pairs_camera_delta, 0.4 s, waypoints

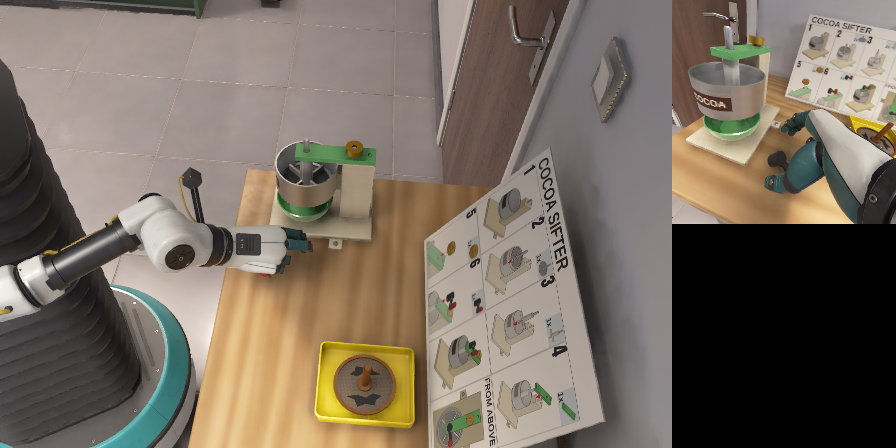R -103 37 1076, 17 16 97, 98 -6 -16, 75, tips 16 3 124, 23 92 125, 6 95 125, -10 40 66, -22 39 59. Base. Camera 924, 4 -61 -79

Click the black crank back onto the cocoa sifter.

position x=-1 y=+12 z=+16 rotation rx=-0.1 ry=-0.1 rz=-0.2 grip=-31 thumb thumb_x=-1 thumb_y=+15 thumb_z=+0 index index_x=+0 index_y=-13 index_z=+0 middle middle_x=+0 middle_y=-17 middle_z=+0 ring ring_x=+0 ring_y=+0 ring_z=+0 little little_x=+1 little_y=+0 little_z=+0 | base forward=+0 left=+0 turn_left=+0.0
